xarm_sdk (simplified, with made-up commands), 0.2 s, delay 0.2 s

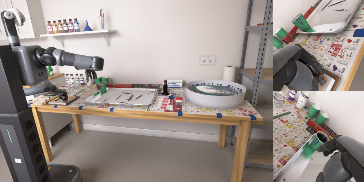R 537 -240 224, 0 2 -100, 100 2 0, 96, tips 17 -13 122, 29 104 124, 6 107 125, -18 107 121. L 435 4 50, 7 -3 -100, -82 57 -7, 0, tips 17 -42 121, 25 -62 126, 6 -44 120, -14 -43 56. Base. Camera -928 -974 603, 93 19 -31, 18 -98 -6
right.set_servo_cartesian([537.3, -239.6, 223.7, -179.9, -1.4, 90.9])
right.set_gripper_position(850)
right.move_thumb(16.8, -12.7, 121.9)
right.move_index(28.9, 104.1, 124.2)
right.move_middle(5.6, 107.1, 124.6)
right.move_ring(-18.0, 106.9, 121.1)
left.set_servo_cartesian([434.5, 4.4, 50.2, -175.8, 0.7, -125.1])
left.set_gripper_position(0)
left.move_thumb(17.2, -41.7, 121.0)
left.move_index(24.9, -62.4, 126.3)
left.move_middle(5.6, -43.6, 119.9)
left.move_ring(-13.6, -42.9, 56.3)
base.move(0.0, 0.0, 0.0)

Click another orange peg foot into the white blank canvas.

right.set_servo_cartesian([537.4, -239.4, 223.5, -179.9, -1.4, 90.9])
right.move_thumb(16.7, -12.7, 122.2)
right.move_index(28.6, 105.5, 123.9)
right.move_middle(5.6, 107.0, 124.6)
right.move_ring(-18.0, 106.8, 121.1)
left.set_servo_cartesian([434.4, 4.7, 31.2, -175.8, 0.7, -125.1])
left.move_thumb(25.1, -84.7, 92.0)
left.move_index(21.8, -25.4, 108.3)
left.move_middle(5.6, -27.5, 108.9)
left.move_ring(-13.4, -42.7, 56.4)
